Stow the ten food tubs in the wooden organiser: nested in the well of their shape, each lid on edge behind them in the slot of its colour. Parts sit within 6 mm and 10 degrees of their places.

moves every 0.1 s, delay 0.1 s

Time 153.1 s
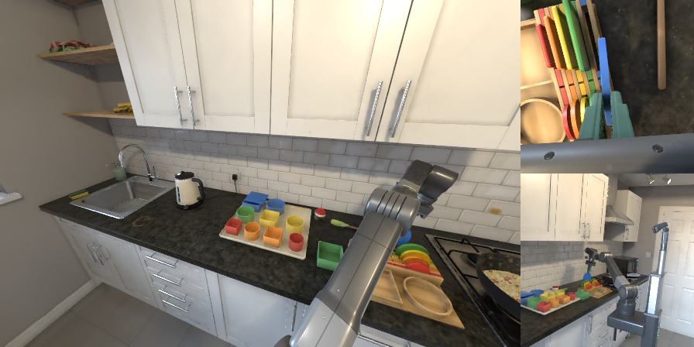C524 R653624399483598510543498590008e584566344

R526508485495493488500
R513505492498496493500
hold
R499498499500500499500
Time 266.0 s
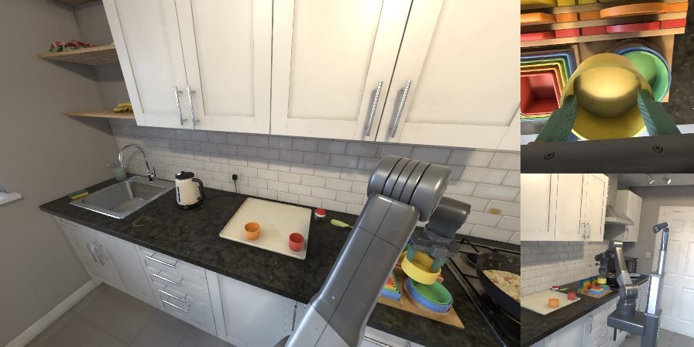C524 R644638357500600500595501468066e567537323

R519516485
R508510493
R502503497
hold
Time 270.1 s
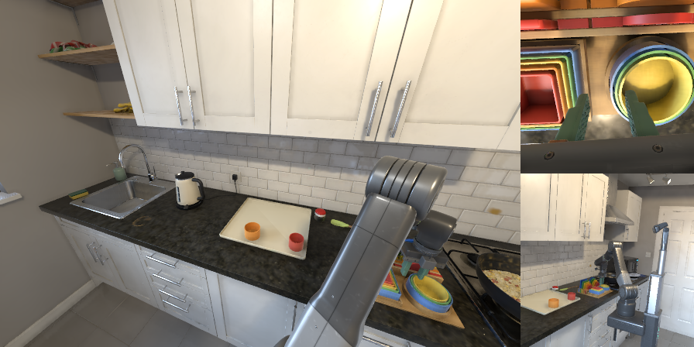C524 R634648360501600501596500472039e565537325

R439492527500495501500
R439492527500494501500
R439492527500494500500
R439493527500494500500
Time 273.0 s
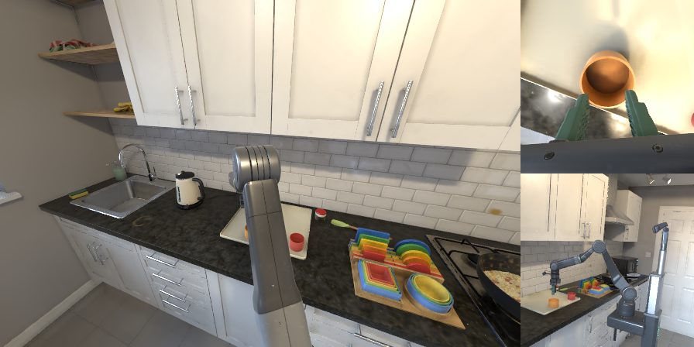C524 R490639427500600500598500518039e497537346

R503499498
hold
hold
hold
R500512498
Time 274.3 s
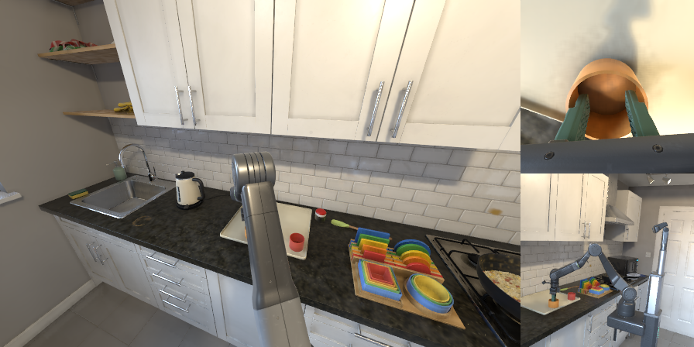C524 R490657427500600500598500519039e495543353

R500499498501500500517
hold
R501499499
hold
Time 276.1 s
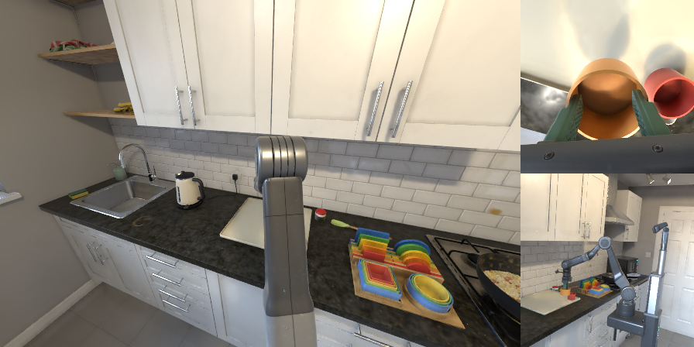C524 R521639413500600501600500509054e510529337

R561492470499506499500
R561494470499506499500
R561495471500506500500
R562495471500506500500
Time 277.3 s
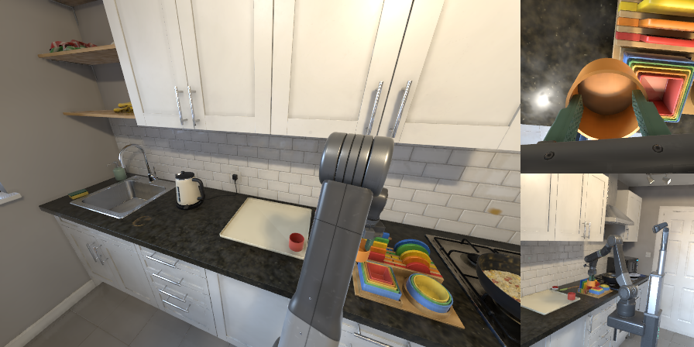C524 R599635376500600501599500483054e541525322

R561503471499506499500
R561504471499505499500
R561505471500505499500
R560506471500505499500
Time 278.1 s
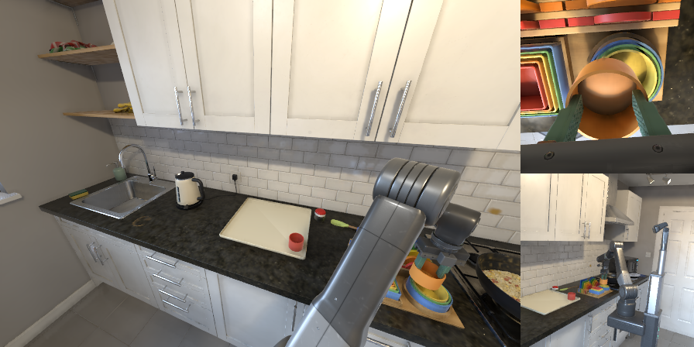C524 R647640354500600501595500468054e570538321

R511507494
hold
R499499500
hold
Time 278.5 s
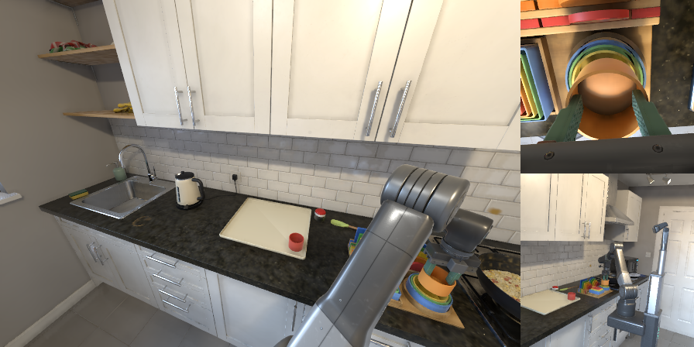C524 R652643352500600501594500467054e575541321

hold
hold
R498499500
R497499500
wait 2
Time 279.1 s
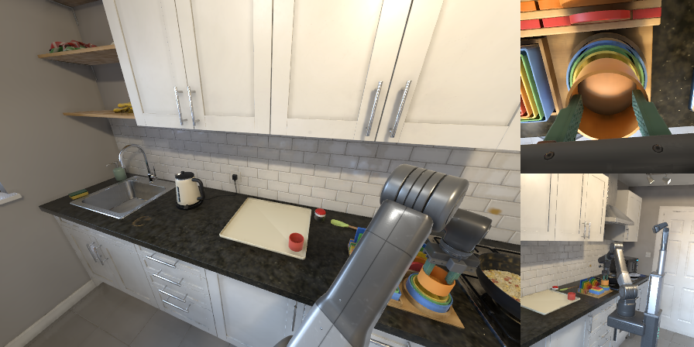C524 R651643352500600501594500467054e575541321

hold
R498504499
R498510499
R498514500
R499515500
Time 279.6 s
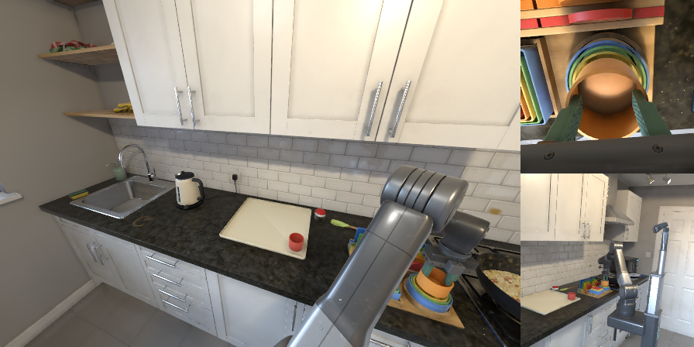C524 R651646352500600501594500467054e575542322

R499518499
R499521499
R499521499
R499518499
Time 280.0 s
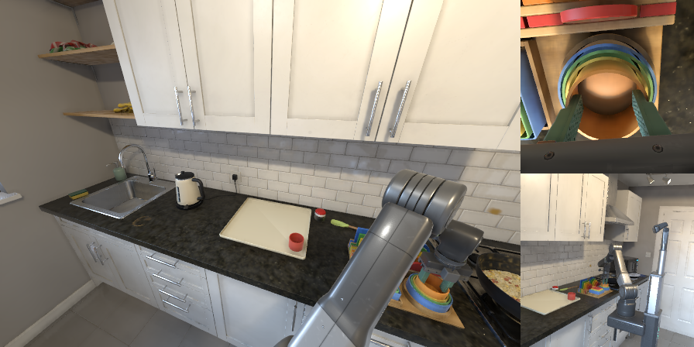C524 R651655352500600500594500467054e578545324

R498510499
hold
hold
R499499500
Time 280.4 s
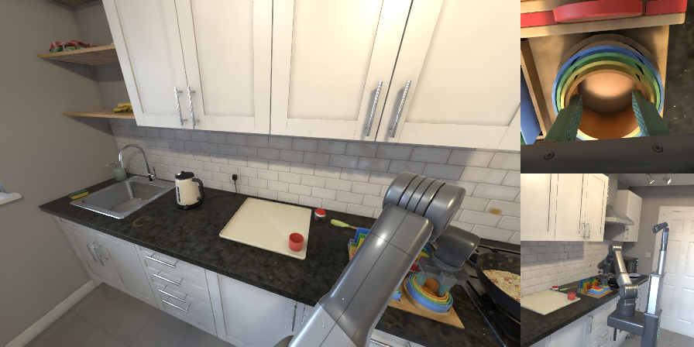C524 R651659352500600501594500467054e579547325

hold
R499499499500500500490
R499498499500500500490
R499499499500500500490
hold
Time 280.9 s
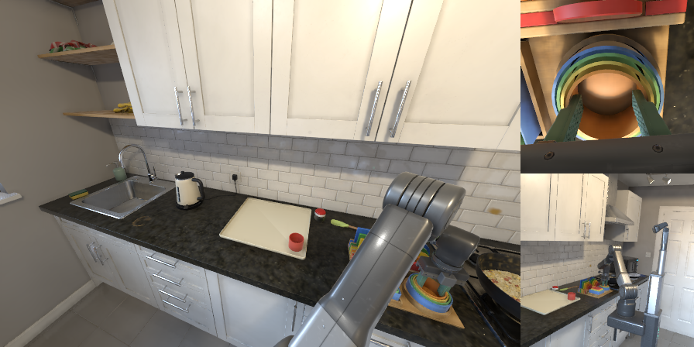C524 R651659352500600500594500467054e580547325

R499499499500500500483
hold
hold
hold
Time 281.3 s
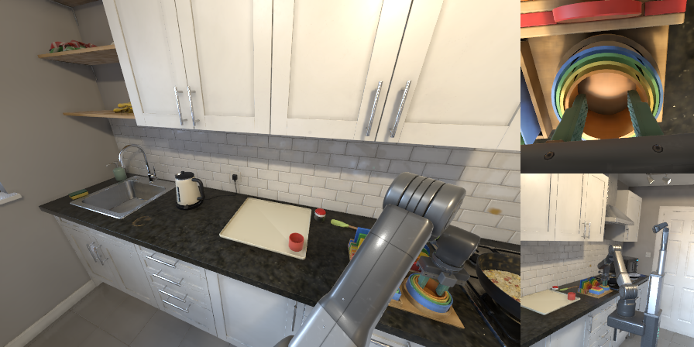C524 R651659352500600500595500467036e580547325

hold
hold
R499489500
R496479501
R484475506
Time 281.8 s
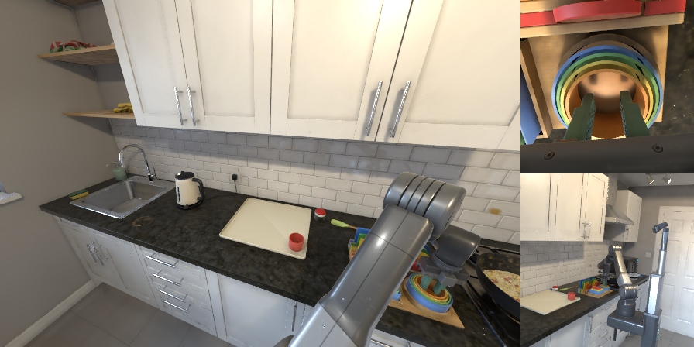C524 R651657352500600500594500467027e579546324

R470478513
R456483522
R446488527
R441491529
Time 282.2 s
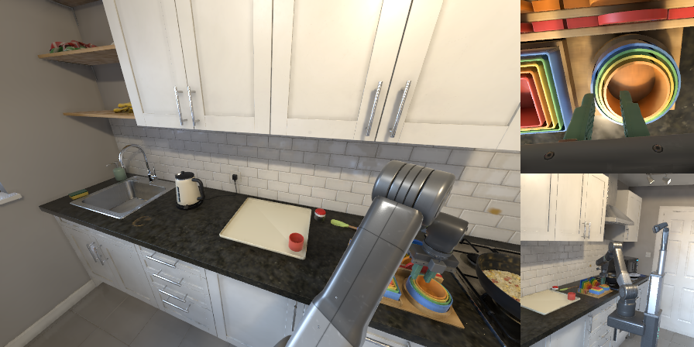C524 R640648358500600500594500467027e569539324

R440491529
R441492530
R441493530
R440493530
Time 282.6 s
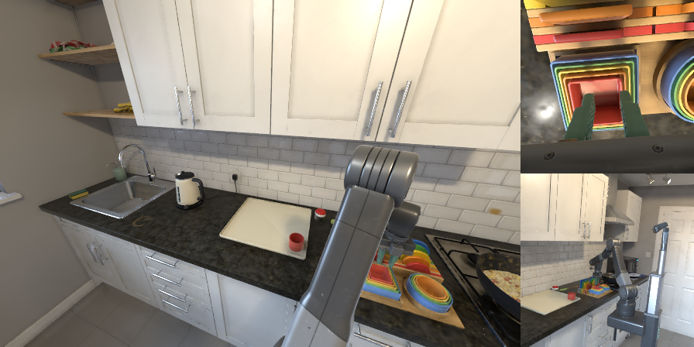C524 R616645370501600500594499467027e554532327

R440492530
R441492530
R441492530
R441492530
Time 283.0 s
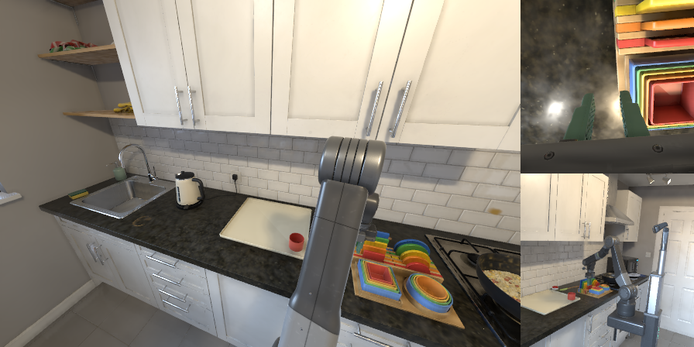C524 R591642383501600500594499467027e541528328

R441492530
R442492530
R443492530
R447494528
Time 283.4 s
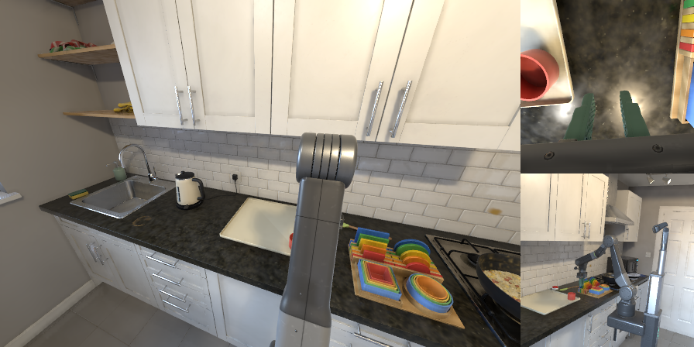C524 R566639397501600500594499467027e529526330

R453496525
R464500518
R475503512
R487503506
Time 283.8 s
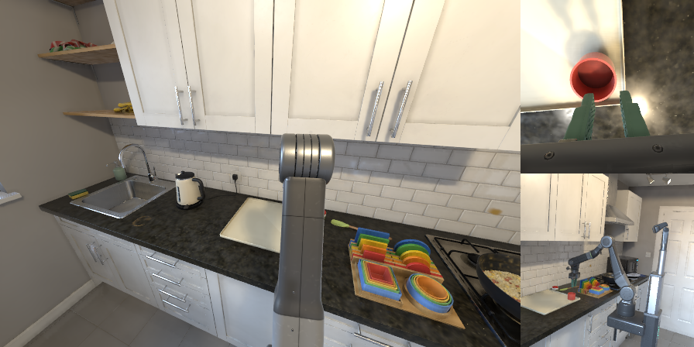C524 R547638407501600500594499467027e521527334

hold
hold
hold
hold
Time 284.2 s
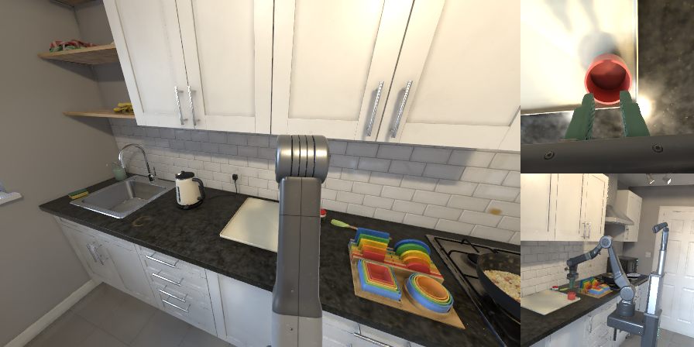C524 R543639409501600500594499467027e520528335

hold
R501500498
hold
hold
hold
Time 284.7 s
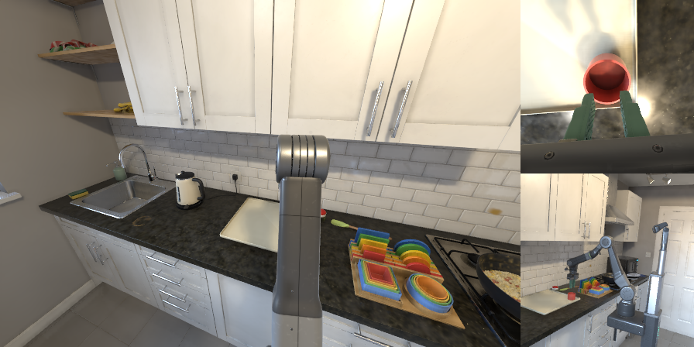C524 R543639409500600500595500467027e520528335

R500512499
R500525499
R500532499
R500532499
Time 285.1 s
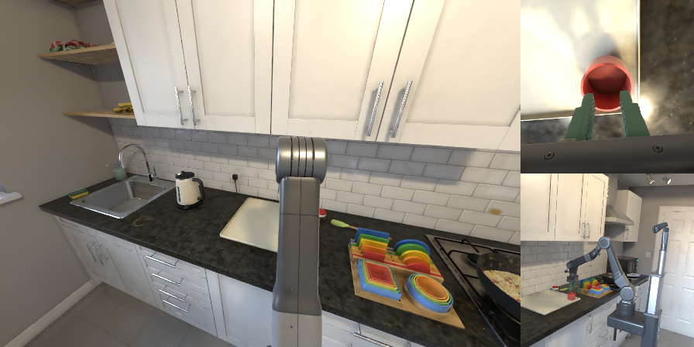C524 R543646409500600500595500467027e520530338

R500528499
R500521499
R500511499
hold
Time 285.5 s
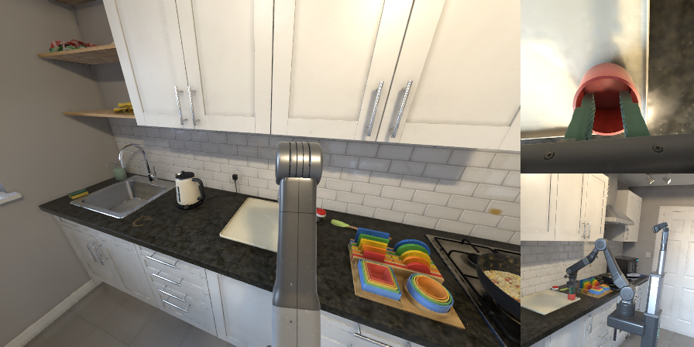C524 R543657408500600500594500467027e521534344

hold
hold
R500499499500500500516
hold
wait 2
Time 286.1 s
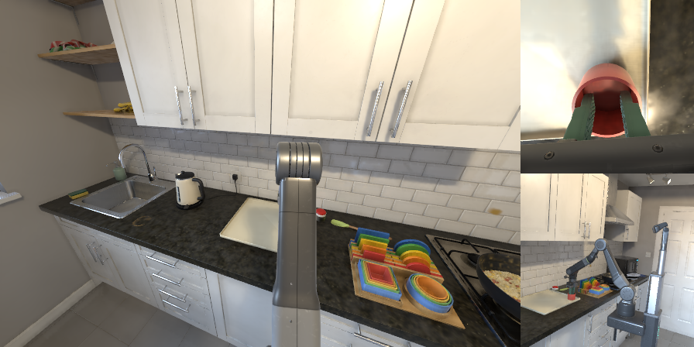C524 R543657409500600500594500467038e521534345

hold
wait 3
R500490499
R502480498
R511472493
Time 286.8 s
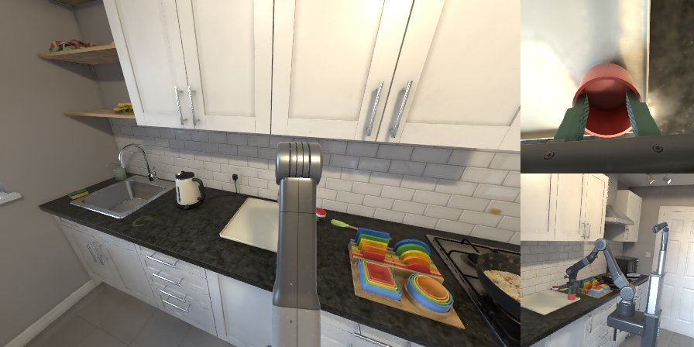C524 R543656408500600500594500467042e521534344

R523471488
R538475480
R550481473
R557487469
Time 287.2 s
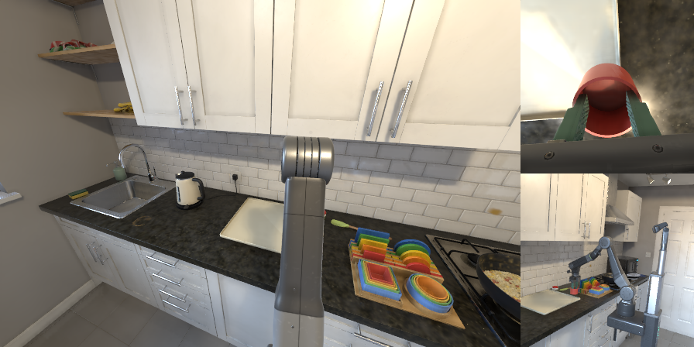C524 R553645404500600500595500467042e525529336

R559490468
R559493467
R559494467
R559495467
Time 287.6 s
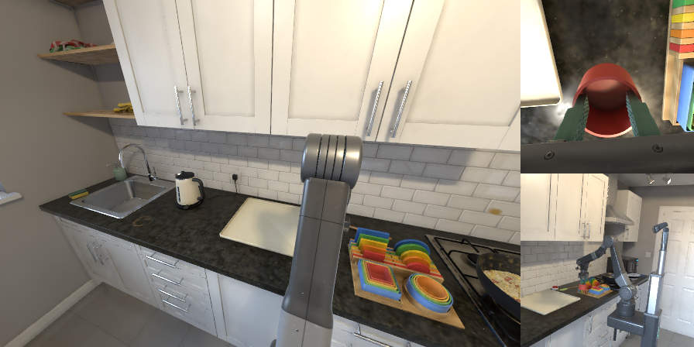C524 R577640391500600500595500467042e534527329

R560496467
R560497467
R559498467
R559498467
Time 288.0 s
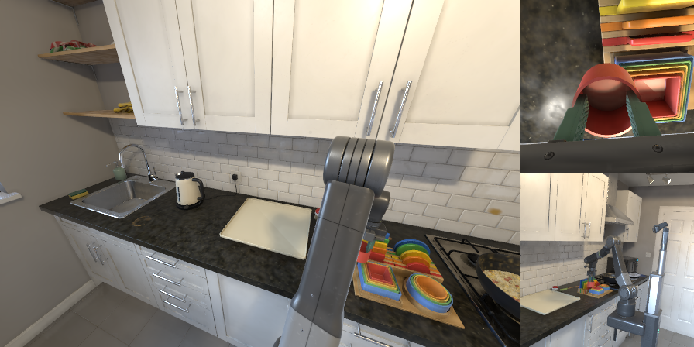C524 R603639377500600501595501467042e546528325

R560498467
R559500467
R558501469
R554502472
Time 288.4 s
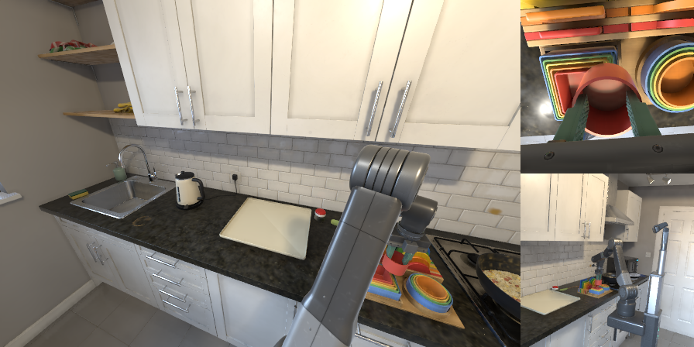C524 R628638364500600501595501467042e559532323

R547503475
R535506481
R524507487
R512505493
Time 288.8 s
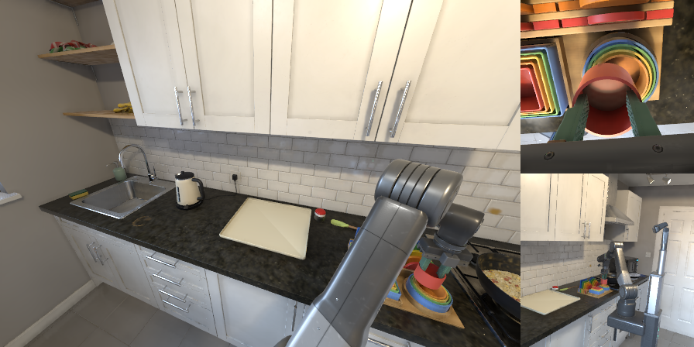C524 R648640353499600500595501467042e572539321

hold
hold
hold
hold
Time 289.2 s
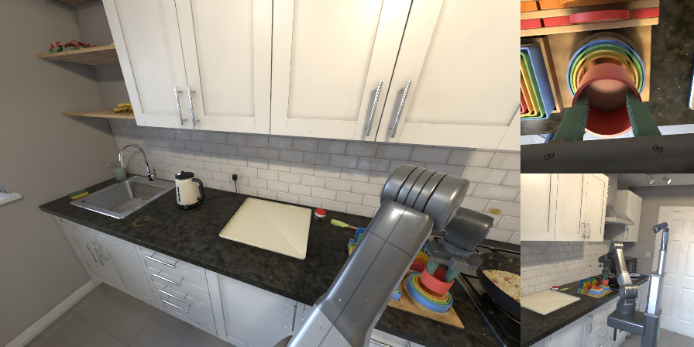C524 R652642352500600500595500467042e574541321

hold
R498499500
R497499500
hold
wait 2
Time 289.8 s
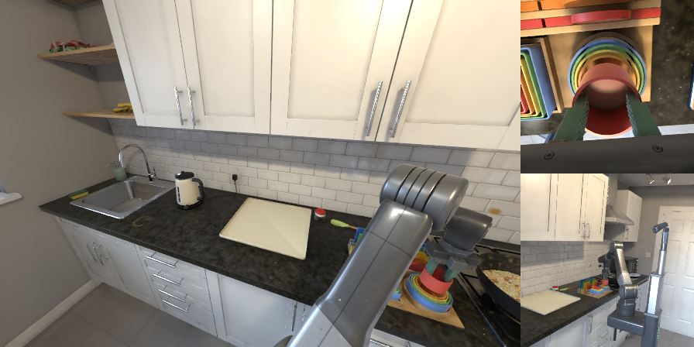C524 R651642352500600500594500467042e574541321

R499504499
R499510499
R499514500
R499515500
R499518500
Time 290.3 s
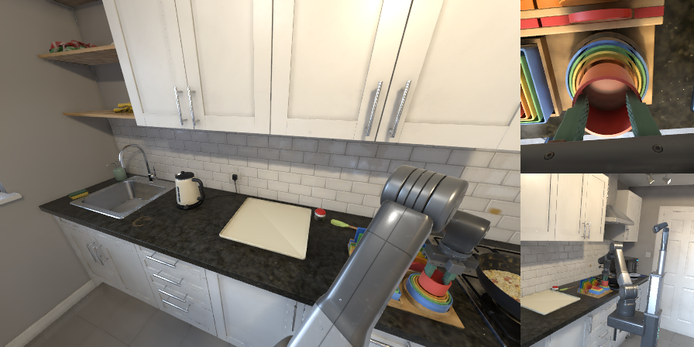C524 R651646352500600500594500467042e575542322

R499522499
R498522499
R499518499
R499509499
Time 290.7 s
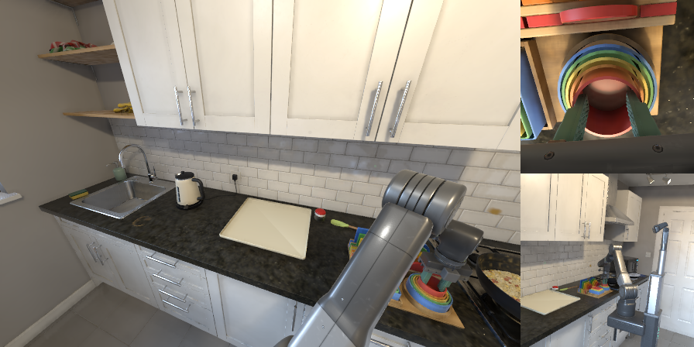C524 R651655352500600500594500467042e578545324

R499503499
hold
hold
R498499500500500500490
R498499500500500500490
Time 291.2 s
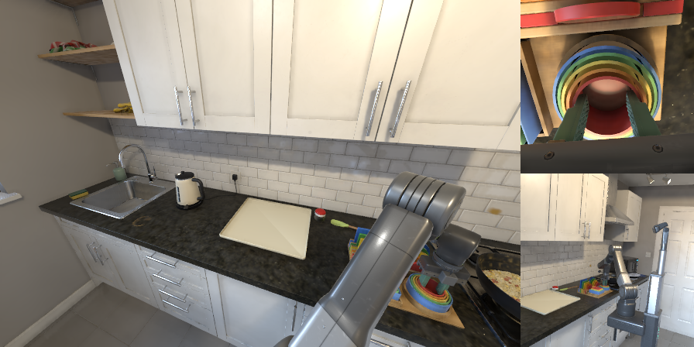C524 R651658352500600500594500467042e579547325

R499498499500500499490
R499498499
hold
hold
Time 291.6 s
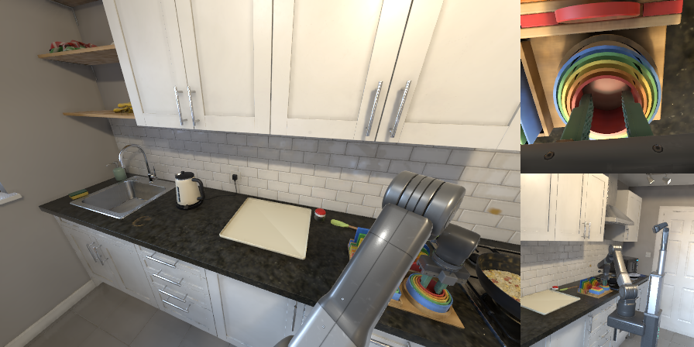C524 R651657352501600500594499467032e579546325

R499494499
R499483499500500501500
R499473499
R499469499
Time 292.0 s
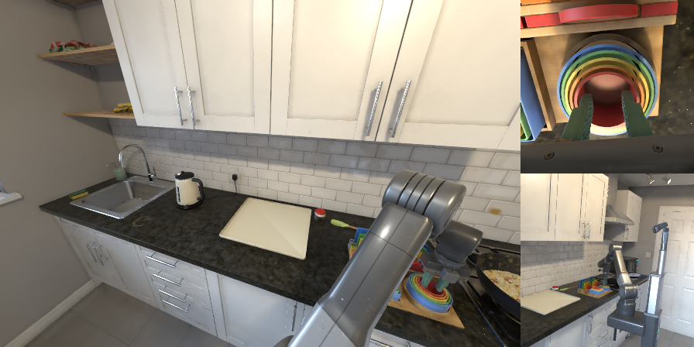C524 R651653352500600500594500467032e578545324

R499474500
hold
R499497500
hold
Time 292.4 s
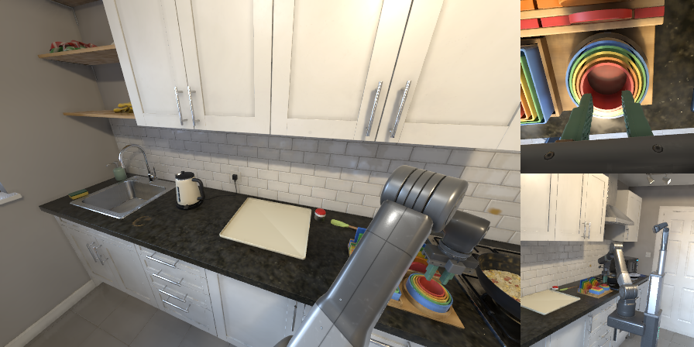C524 R651645352500600500594500467032e575542322

hold
R492493501500500500540
R484488504500501500540
R472487509500501500540
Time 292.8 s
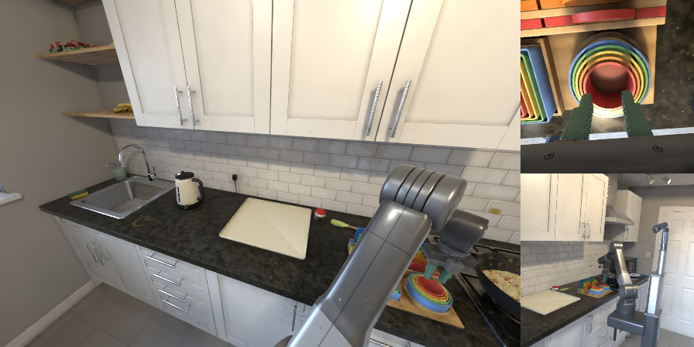C524 R649643353500600500594500467032e574541322

R461489513500501500540
R451490517500501500540
R444489519500501500540
R441488520500502500528
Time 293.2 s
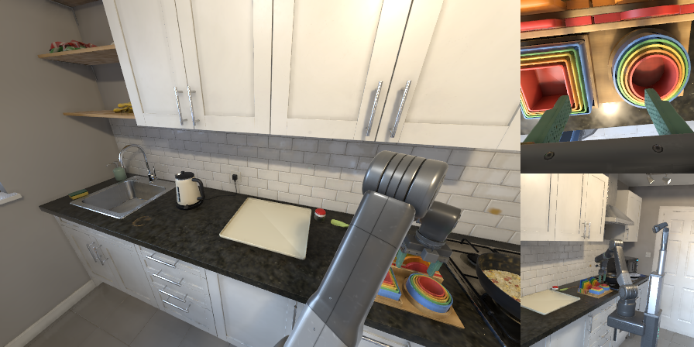C524 R633639359500600500594500465092e564534322

R440488521
R440488521501502500500
R440487521
R440486520500502501500
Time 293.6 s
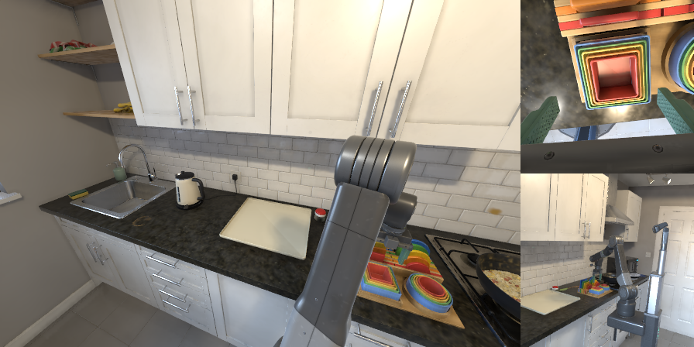C524 R608634368501600500593499463110e547526320

R440487521500502501500
R440487521
R442487520500501501500
R447489518500501501500
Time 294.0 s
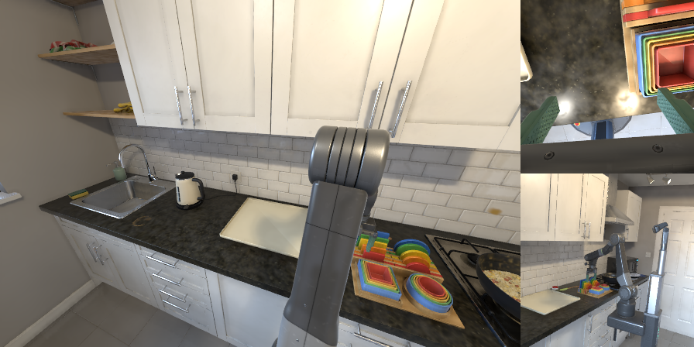C524 R583629377501600500592499461110e534522316

R453490517
R463492513500501500500
R473494509
R486497505
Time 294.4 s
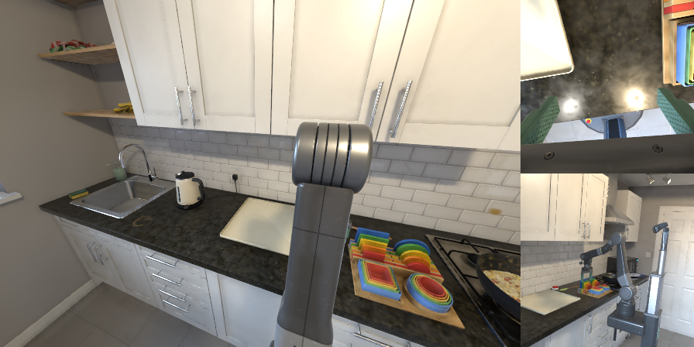C524 R565625384501600500591499459110e526520314

hold
R500499500
R500499499
hold
hold
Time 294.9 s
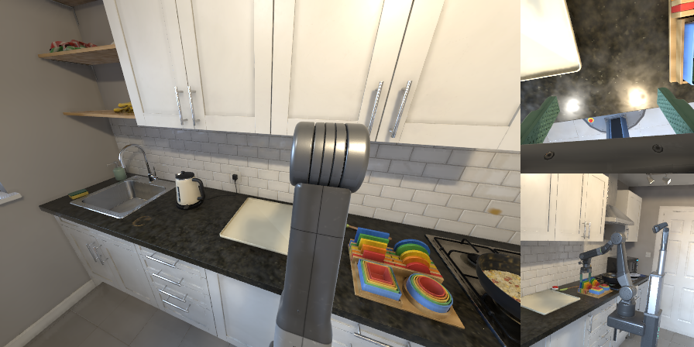C524 R562625385501600500591499459110e524519314

R500500499
R501500499
hold
hold
hold
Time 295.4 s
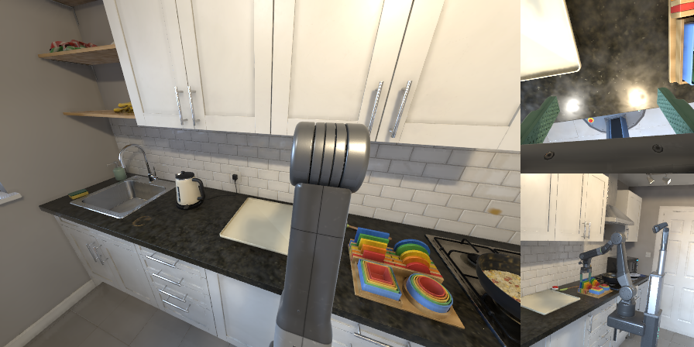C524 R563625384501600500591499459110e524519314

hold
hold
hold
hold
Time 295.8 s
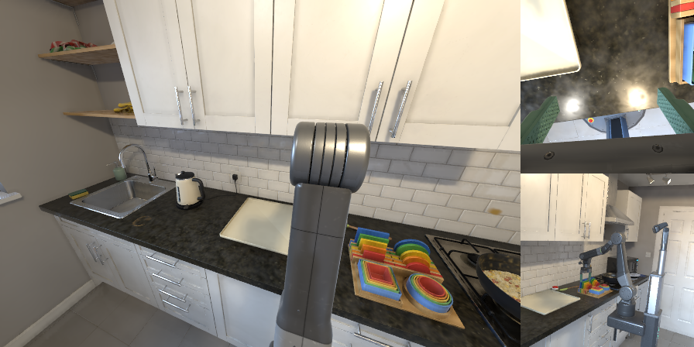C524 R563625385501600500591499459110e524519314

hold
hold
hold
hold
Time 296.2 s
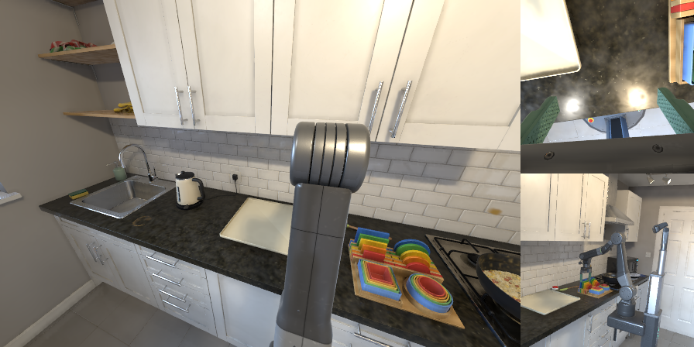C524 R563625385501600500591499459110e524519314

done
